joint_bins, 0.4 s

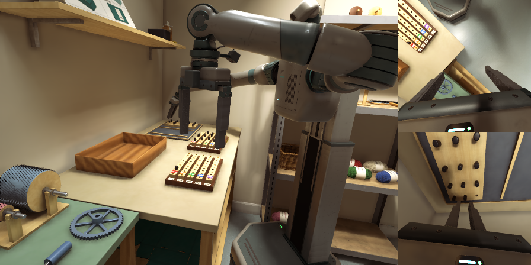R joints 58 72 -66 59 74 -55 27, 616 -824 853, 34 -27 -90, 61 80 0, 25. L joints 97 62 -85 92 -86 101 -119, 603 458 1066, 0 0 -100, -50 87 0, 128. Torso joints 712. Base. Camera 708 1022 1229, -17 -95 -26, -99 16 5

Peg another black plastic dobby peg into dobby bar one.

120 123 128 121 129 138 127 49 128 128 128 128 128 128 128 255 128 128 128 128
